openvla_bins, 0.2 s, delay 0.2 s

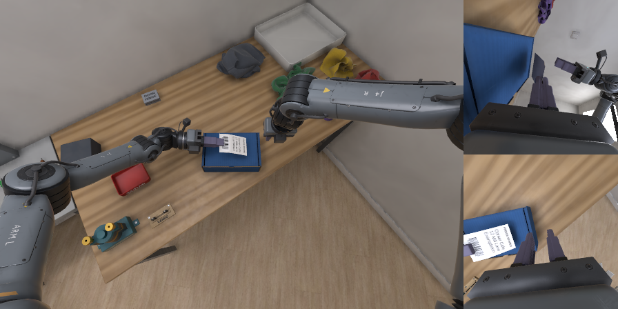R 148 -65 720, 0 20 98, 100 1 0, 27. L -42 -44 753, 98 6 16, 17 -36 -92, 0. Base. Head 0 69. Camera 825, 0 -36 -93

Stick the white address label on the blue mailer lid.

127 128 128 128 128 128 74 129 131 136 128 125 130 1 128 128 128 128 128
